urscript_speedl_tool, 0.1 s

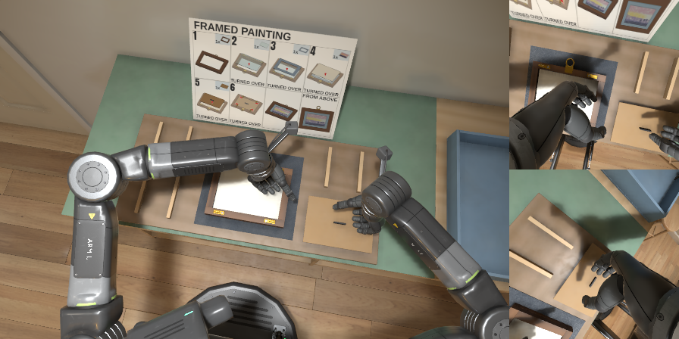R 216 926 219, -58 81 10, 80 59 -14, 55, tips 15 12 124, 21 81 125, 4 82 125, -13 82 122, -28 84 109. L 60 914 271, 54 69 -49, 34 -71 -62, 55, tips 15 -12 124, 21 -82 126, 4 -82 125, -12 -82 121, -27 -85 109. Base. Camera 1012, -2 94 34, 100 2 0

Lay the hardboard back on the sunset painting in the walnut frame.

speedl(in_tool([-0.027, 0.108, -0.013, -0.29, -0.02, 0.07]), a=5) # right
rq_move(111) # right
set_thumb([0.000, 0.000, 0.000]) # right
set_index([0.000, 0.000, 0.000]) # right
set_middle([0.000, 0.000, 0.000]) # right
set_ring([0.000, 0.000, 0.000]) # right
set_little([0.000, 0.000, 0.000]) # right
speedl(in_tool([-0.013, 0.087, 0.096, -0.49, 0.65, -0.96]), a=5) # left
rq_move(109) # left
set_thumb([0.000, 0.000, 0.000]) # left
set_index([0.000, 0.000, 0.000]) # left
set_middle([0.000, 0.000, 0.000]) # left
set_ring([0.000, 0.000, 0.000]) # left
set_little([0.000, 0.000, 0.000]) # left
set_base([0.000, 0.000, 0.00])
